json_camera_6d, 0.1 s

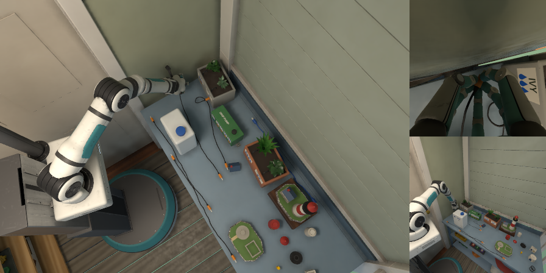R -136 -299 1579, 16 -21 96, 86 51 -3, 9, tips 0 -12 146, 20 -6 145, 8 10 146, -7 10 145, -11 -5 145. Base. Camera 1474, -4 -32 -95
{"arm": {"position": [-0.136, -0.299, 1.579], "rotation": [0.486, -0.832, -0.268, 0.859, 0.512, -0.033], "gripper": 0.009, "thumb": [0.000, -0.012, 0.146], "index": [0.020, -0.006, 0.145], "middle": [0.008, 0.010, 0.146], "ring": [-0.007, 0.010, 0.145], "little": [-0.011, -0.005, 0.145]}, "base": [0.000, 0.000, 0.000]}

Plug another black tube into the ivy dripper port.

{"arm": {"position": [-0.160, -0.249, 1.583], "rotation": [0.474, -0.858, -0.195, 0.851, 0.504, -0.146], "gripper": 0.005, "thumb": [0.000, 0.006, 0.134], "index": [-0.002, 0.000, 0.132], "middle": [-0.008, -0.011, 0.127], "ring": [0.007, -0.010, 0.129], "little": [0.011, 0.004, 0.129]}, "base": [0.000, 0.000, 0.000]}
